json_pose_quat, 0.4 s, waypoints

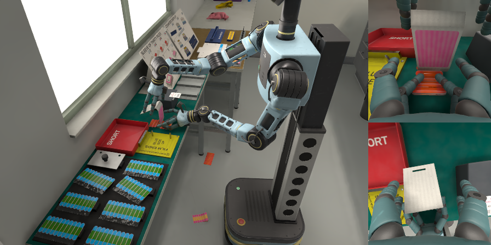R 606 -76 907, 23 -7 -97, -29 -96 0, 112, tips 18 -66 131, 19 66 131, -19 66 131, -19 -66 131. L 555 -44 829, 94 -12 -30, -13 -99 0, 107, tips 19 57 131, 19 -66 131, -19 -19 131, -19 19 131. Base. Camera 335 1083 1675, 9 -79 -60, -100 -8 -3
{"right": {"position": [0.606, -0.076, 0.907], "rotation": [0.017, 0.982, -0.146, 0.121], "gripper": 0.112, "thumb": [0.018, -0.066, 0.131], "index": [0.019, 0.066, 0.131], "middle": [-0.019, 0.066, 0.131], "ring": [-0.019, -0.066, 0.131]}, "left": {"position": [0.555, -0.044, 0.829], "rotation": [0.038, 0.806, -0.051, 0.588], "gripper": 0.107, "thumb": [0.019, 0.057, 0.131], "index": [0.019, -0.066, 0.131], "middle": [-0.019, -0.019, 0.131], "ring": [-0.019, 0.019, 0.131]}, "base": [0.000, 0.000, 0.000]}

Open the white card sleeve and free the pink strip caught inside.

{"right": {"position": [0.607, -0.076, 0.907], "middle": [-0.019, 0.065, 0.131]}, "left": {"position": [0.555, -0.043, 0.823], "rotation": [0.038, 0.808, -0.051, 0.586], "index": [0.019, -0.065, 0.132], "middle": [-0.019, -0.020, 0.132], "ring": [-0.019, 0.020, 0.132]}}
